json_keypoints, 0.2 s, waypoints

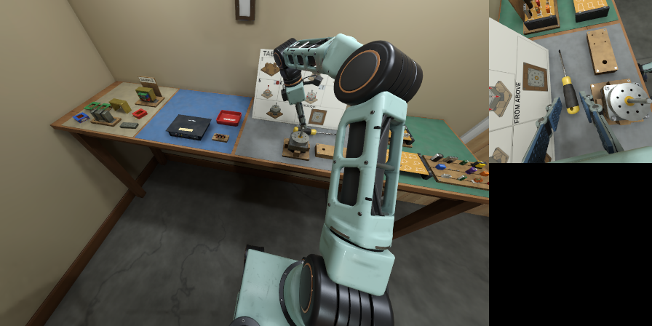R 636 37 70, 5 -42 -91, -99 -11 0, 44. Base. Camera -6 152 522, 61 14 -78, 22 -98 0
{"arm": {"points": [630.6, 87.1, 178.9, 668.2, 40.4, 70.1, 604.3, 33.1, 70.2]}, "base": [0.0, 0.0, 0.000]}

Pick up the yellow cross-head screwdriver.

{"arm": {"points": [630.4, 86.9, 179.0, 667.7, 40.1, 70.2, 604.6, 32.9, 70.2]}, "base": [0.1, 0.2, 0.001]}
